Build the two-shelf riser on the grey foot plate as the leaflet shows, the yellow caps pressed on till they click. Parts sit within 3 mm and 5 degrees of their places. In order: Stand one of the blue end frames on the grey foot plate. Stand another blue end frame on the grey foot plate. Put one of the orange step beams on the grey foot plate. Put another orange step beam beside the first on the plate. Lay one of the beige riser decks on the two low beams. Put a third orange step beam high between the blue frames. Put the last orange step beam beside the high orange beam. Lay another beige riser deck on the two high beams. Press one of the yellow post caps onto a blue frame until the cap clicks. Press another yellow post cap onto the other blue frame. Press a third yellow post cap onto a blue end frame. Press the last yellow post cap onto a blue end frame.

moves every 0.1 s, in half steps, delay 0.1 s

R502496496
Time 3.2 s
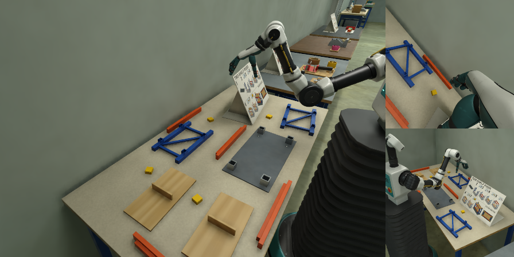C534 R561592505500600500405500532096t515488623i521606624m504606625r487607622l472604602e627602470

hold
Ri501500500r500489501l500498501
Ri502500500m501500500r500458494l502476507
Ri502500500m502500500r502437467l506446496
Rm502500500r503451448l507440468
Rr502479458l505463455
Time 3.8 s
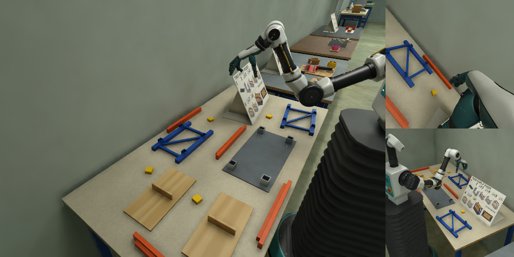C534 R561592505500600500405500532096t515488623i523605624m505606625r489549601l476560605e627602470

Rl501490466
hold
Rt500501500i500499500m500499500r500501495l500501494
R506500501500492500500t500512501i500485501m500488500
R514508507500480500500t500512501
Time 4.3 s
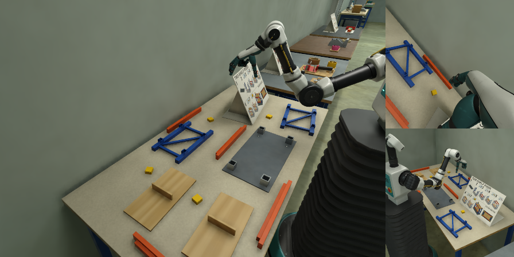C534 R561592505500600500405500530095t515492624i523600625m506603625r490540567l478539560e628602471

R527528513500466500500t500514501i501488500m500488500
R540552514500454500500t500513500i501489500m500488500
R550566512502446501500t500513500i500488500m500488500
R558570507504442502500t500513500i500488500m500488500
R564570499505442503500t500511500i500488500m500488500
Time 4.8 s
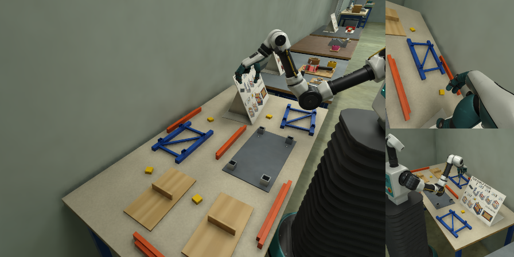C534 R571606509500600502401500489052t515513624i524579625m506582625r490540566l478539560e640615484

R571568496506442501500t500510500i500490500m500488500
R577564492506442501500t500508500i500495500m500495500
R581562492504444500500t500503500i500497500m500495500
R577554492504452497500t500503500m500496500
R564540495502464496500t501508498i499494499m500494498r500500499l501501499
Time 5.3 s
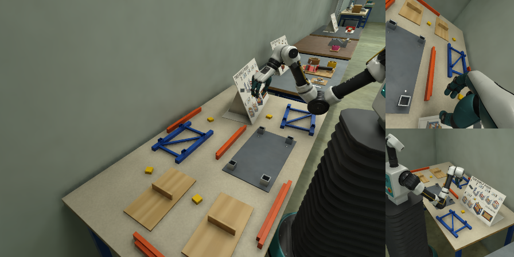C534 R591623508497600507418502443031t515524625i524569625m506570626r490540566l478539560e663627498

R540524495499478497500t500502500i500499500m500499500r500499500l501500500
Ri500501500r500499500
Rr500500501
hold
R501498498
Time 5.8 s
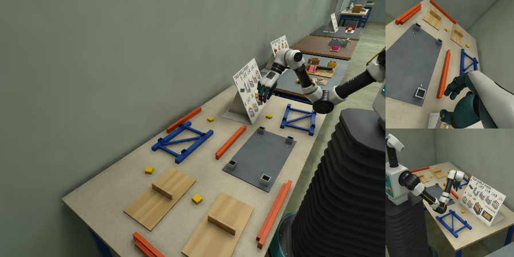C534 R596626508498600506423502436028t515526624i524568625m506568625r490540567l479539560e670628502

B500499501
Rr500500499 B498495504
B495487511
B493478518
B491471525
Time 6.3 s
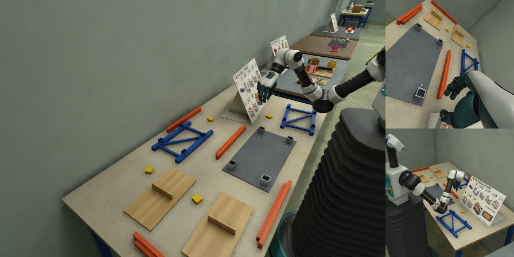C534 R596626509498600506425503433028t515526625i524568625m506568625r490540566l479539560e671628507

B489465530
B488461533
B488461533
B488461533
B489464531
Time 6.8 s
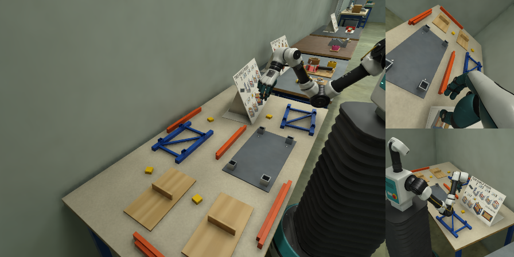C534 R598626516497600506434502425028t515526625i524568625m506568625r490540566l479539560e672628521

B490469526
B492476520
B495485513
B498493506
hold
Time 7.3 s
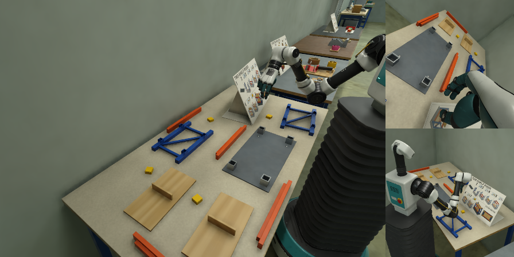C534 R599626519497600505439502421028t515526625i524568625m506568625r490540566l479539560e672628528

hold
hold
hold
hold
hold
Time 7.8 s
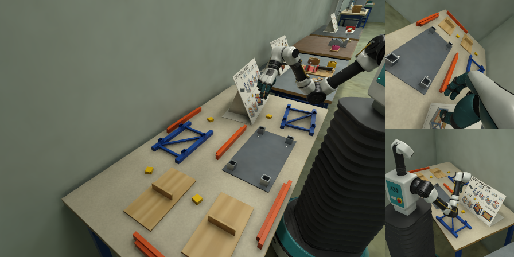C534 R599626519497600506439502421028t515526625i524568625m506568625r490540566l479539560e673628529

hold
hold
hold
hold
R526512501500486500500
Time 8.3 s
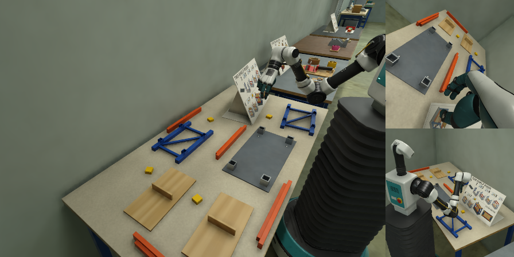C534 R599626519497600505439502421028t515526625i524568625m506568625r490540566l479539560e673628529

R555528506503468499500
R583542510503454499500
R601550512504446497500
R612556515502440496500
R615556514500438496500
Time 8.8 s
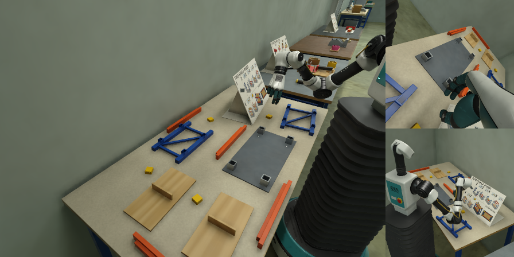C534 R620638522496600507475506403028t515526625i524568625m506569625r490540566l479539560e694625548

R617552515498438495500
R618550516496438494500
R619546518494440493500
R613542518494442493500
R594534516494452493500
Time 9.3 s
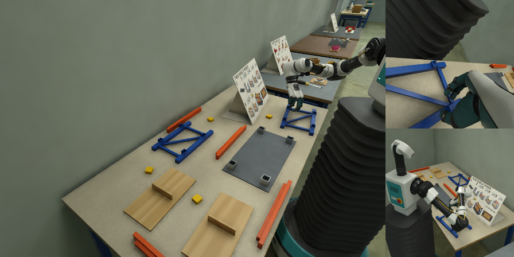C534 R647650527497600503524504403028t515526625i524568625m506569625r490540566l479539560e714609565

R570524511495466496500
R537512506497480496500
R511502501
hold
hold
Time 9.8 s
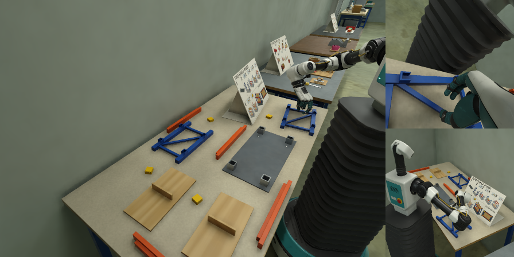C534 R660655529500600500545500410028t515526625i524568625m506569625r490540566l479539560e720597572

hold
hold
R497496496
hold
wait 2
R498522499t500504499i500499500m500498499
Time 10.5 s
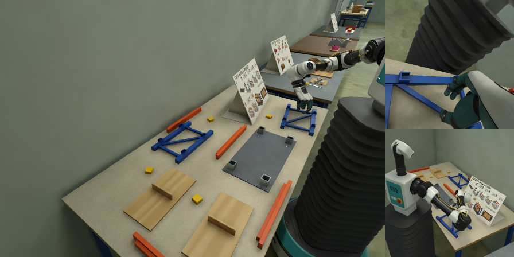C534 R660654529500600500544500410028t515526625i524568625m506569625r490540566l479539560e720597572

R498544499t500508498i500497499m500496498r500500498l500501498
R499556497t500503500i500499500m500499500r500501500l500501500
R497552496t500505499i500498500m500498500r500500499l500500499
R497532496t500496501i500500501m500501501r500500501l500500501
hold
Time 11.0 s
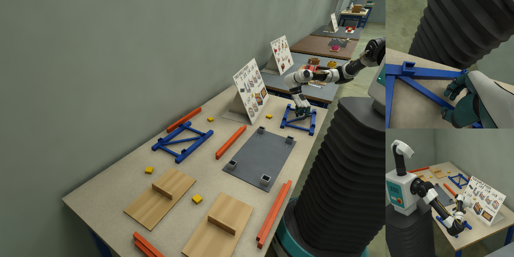C534 R660666528500600499544500410019t515532623i524566625m506566625r490540565l479539559e723614560

Ri500501500l500500501
R500498500
Rt500499500
hold
R499498497
R499502497
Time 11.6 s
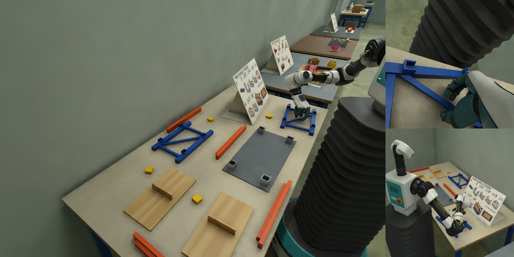C534 R660667529500600500544500410025t515527624i524567625m506567625r490540566l479539560e723614560

R499504497
R498506499
R496506498
R497506496
R499504497
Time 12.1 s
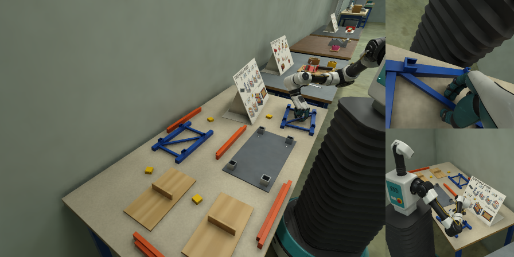C534 R659669529500600500544500410025t515527624i524567625m506567625r490540566l479539560e723617557

R501504498
R499498497
hold
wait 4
R501496498500502500500
R502494501
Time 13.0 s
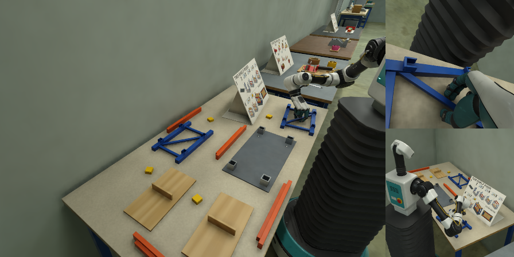C534 R659669529500600500544500410025t515527624i524567625m506567625r490540566l479539560e723616558

hold
hold
hold
Rt500505500i500496500m500495500
hold
R499498497i500495500m500495500
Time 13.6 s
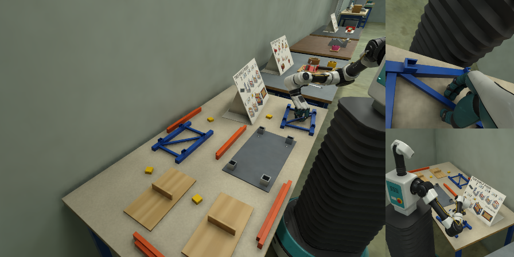C534 R660668529500600500544500410023t515528624i524566625m506566625r490540566l479539560e723615559

Rt500504500i500495500m500495500
Rt500504500i500495500m500495500
Rt500504500i500495500m500495500
Rt500504500i500499500m500501500
Rt500504499i499497499m500497499
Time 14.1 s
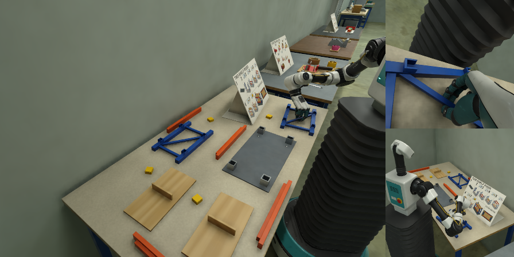C534 R660668529500600500544500410010t515534625i524559626m506559626r490540566l479539560e723615559

Rt501514495i498493497m500492496r500500498l500500498
Rt502522490i498488495m499487493r500500497l501500497
Rt503524489i498486495m499486493r500500497
Rt503524490r500500497l501501497
R499488497r500500497
R498478499r500500497l500500498
R498462499t503525489r500500497l500500498
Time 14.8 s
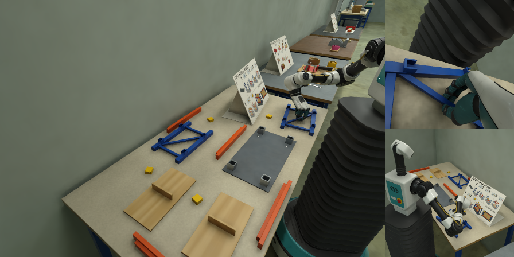C534 R660668529500600500543500410006t515536624i524557625m507557625r490540561l479540555e723615559

R498446499
R500438496r500501497l500501498
R500444496
R500462496
R499480497r499501499l500501499
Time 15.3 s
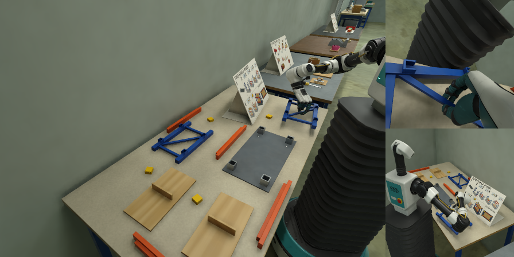C534 R660655529500600500544500410006t515536624i524557625m507557625r490541557l478541552e720596572

hold
hold
R497496496r500502499
hold
hold
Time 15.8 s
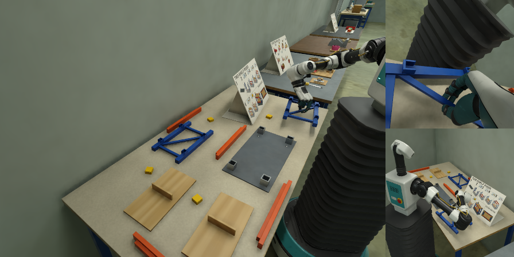C534 R660654529500600500544500410006t515536624i524557625m507557625r490543556l478542551e720595572

R472490498505510509500
R443482500510520520500
R417472503514528531500
R403464503516534536500
R397456507516540541500
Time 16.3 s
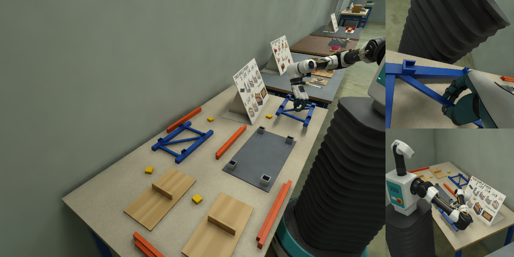C534 R650652530488599506532510406006t515536624i524557625m507558625r490543556l478542551e719595573

R400452511515544543500
R407446518514544542500
R413442521509546542500
R424440526509546542500
R435440529508546539500
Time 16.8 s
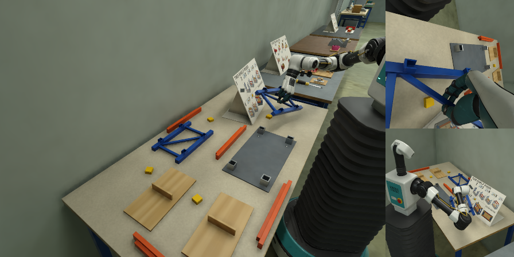C534 R624640535461588528488525404006t516536624i524558626m507557625r490543556l478542551e717599571

R446438534508546539500
R455438539508548539500
R470444541508546539500
R481446544508546539500
R494452546510544536500
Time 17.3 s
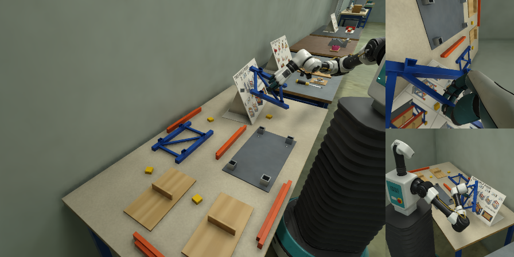C534 R611624548451568554439517423006t516536624i524558626m507557625r490543556l478542551e720602569

R506458545509542533500
R515464543512542532500
R522468537513536528500t501524490i497486494m499489495e526508492
R525476527511530523500e523502493
R520482518510522516500e518494500
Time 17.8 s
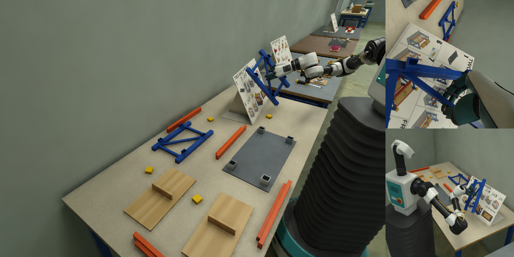C534 R613615560457552574414502448006t517536624i524558626m507557625r490543556l478542551e725604567

R511490510e510504498
R502496501504504502500e503500499
Re501498503
hold
Rt500524489
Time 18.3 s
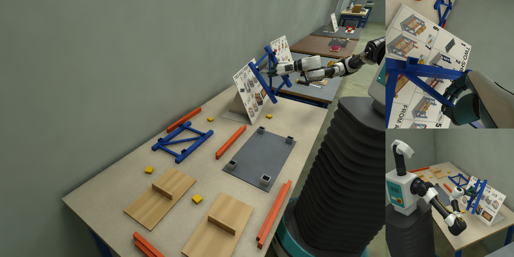C534 R617613563461545580410498457006t517536624i524558625m507557625r490543556l478542551e728603567

hold
hold
B501504500
B503510500
R496494489 B505518500
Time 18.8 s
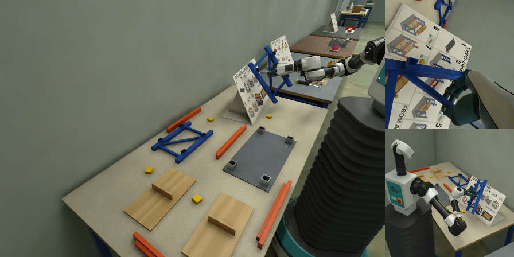C534 R616613563461545580410498457006t517536624i524558625m507557625r490543556l478542551e727603565

B507526500
Rt499524490 B510533500
B512539500
B513545500
B514550500
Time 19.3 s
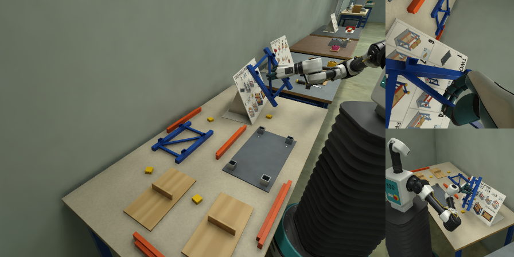C534 R610613546461545580410498457006t516536624i524558625m507557625r490543556l478542551e720602547

B516555500
B517560500
B518563501
B519567501
B520568500
